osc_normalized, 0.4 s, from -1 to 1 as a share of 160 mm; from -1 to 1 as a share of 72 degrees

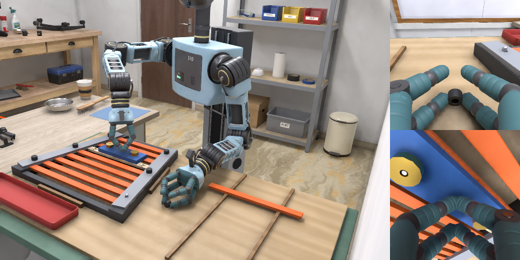R 477 168 75, 13 35 -93, -94 34 0, 0, tips 19 -2 129, 19 6 129, -19 4 130, -19 -4 130. L 471 462 40, 92 34 -20, 34 -94 0, 12, tips 19 14 131, 19 -14 131, -19 -14 131, -19 15 131. Base. Camera 903 1178 587, -54 -75 -38, -82 57 4

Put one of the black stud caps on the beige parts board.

[0.000, 0.000, 0.000, 0.000, 0.000, 0.000, 0.99, 0.000, 0.000, 0.000, 0.000, 0.000, 0.000, 0.000, 0.000, 0.000, 0.000, 0.000, 0.000, 0.000, 0.000, 0.000, 0.000, 0.000, 0.000, 0.53, 0.000, 0.049, 0.000, 0.000, -0.042, -0.001, 0.000, -0.065, 0.005, 0.000, 0.063, 0.009, 0.000, 0.000, 0.000]
